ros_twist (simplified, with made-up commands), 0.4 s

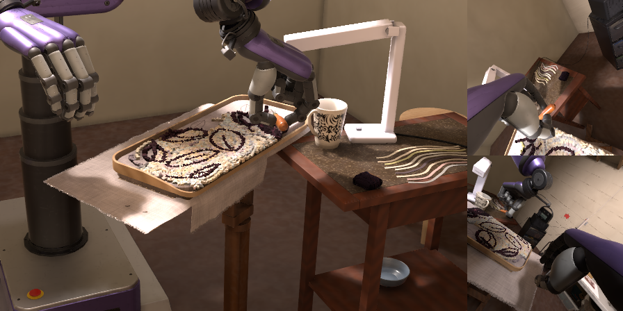R 596 -32 183, 26 16 -95, 82 49 31, 40, tips 26 49 218, 37 115 219, 7 115 219, -22 116 213, -48 119 191. L 699 429 117, -15 5 -99, -23 -97 -1, 6, tips 30 -58 195, 31 -101 198, 11 -79 110, -17 -75 98, -39 -73 89. Camera 2106 -337 781, -82 38 -43, 41 91 2

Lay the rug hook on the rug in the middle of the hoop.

right_twist: {linear: {x: 0.000, y: 0.000, z: 0.000}, angular: {x: 0.00, y: 0.00, z: 0.00}}
right_gripper: {position: 0.040}
right_thumb: {thumb_x: 0.000, thumb_y: 0.000, thumb_z: 0.000}
right_index: {index_x: 0.000, index_y: 0.000, index_z: 0.000}
right_middle: {middle_x: 0.000, middle_y: 0.000, middle_z: 0.000}
right_ring: {ring_x: 0.000, ring_y: 0.000, ring_z: 0.000}
right_little: {little_x: 0.000, little_y: 0.000, little_z: 0.000}
left_twist: {linear: {x: -0.131, y: -0.167, z: -0.001}, angular: {x: 0.01, y: -0.01, z: -0.36}}
left_gripper: {position: 0.000}
left_thumb: {thumb_x: 0.000, thumb_y: 0.000, thumb_z: 0.000}
left_index: {index_x: 0.000, index_y: 0.000, index_z: 0.000}
left_middle: {middle_x: 0.000, middle_y: 0.000, middle_z: 0.000}
left_ring: {ring_x: 0.000, ring_y: 0.000, ring_z: 0.000}
left_little: {little_x: 0.000, little_y: 0.000, little_z: 0.000}
